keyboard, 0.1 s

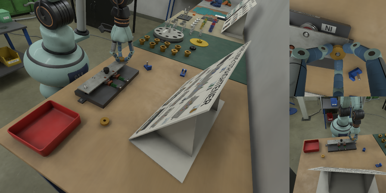R -69 359 635, 0 100 0, 67 0 74, 23, tips 0 -19 146, 16 9 147, -17 12 146. Base. Camera 423, 8 68 73, 99 -12 0

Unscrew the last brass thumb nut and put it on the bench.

> q12 x15
